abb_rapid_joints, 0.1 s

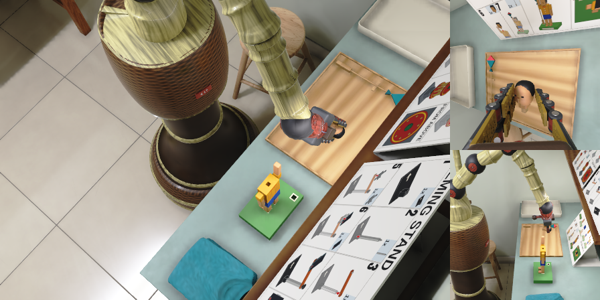R joints -6 43 8 106 -122 -37 118, 577 204 200, -3 51 -86, 27 -83 -50, 38. Torso joints 381. Base. Camera 1010 -303 1541, -39 16 -91, 59 80 -12
MoveAbsJ [-6.3,42.8,7.8,106.1,-121.9,-36.7,118.3], vmax, fine, tool0;
g_MoveTo 37.7;
Set_torso [381.3];
Set_base [0.0,0.0,0.0];

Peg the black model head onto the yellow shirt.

MoveAbsJ [-1.3,32.1,14.2,115.4,-104.8,-34.0,92.7], vmax, fine, tool0;
g_MoveTo 28.1;
Set_base [0.1,0.1,0.0];
